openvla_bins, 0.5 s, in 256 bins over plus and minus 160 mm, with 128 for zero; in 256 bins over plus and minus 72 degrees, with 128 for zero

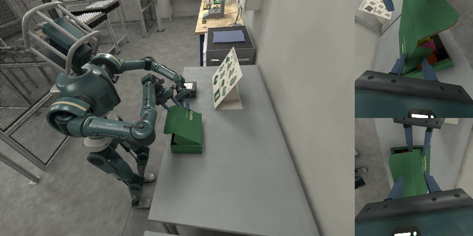R -24 -62 966, 56 58 59, 83 -44 -35, 52. L 51 -50 1055, 19 94 -27, -53 33 78, 42. Base. Camera 1701, -11 -71 -69

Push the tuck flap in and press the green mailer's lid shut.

134 139 150 128 129 129 120 128 128 128 128 128 128 96 128 128 128
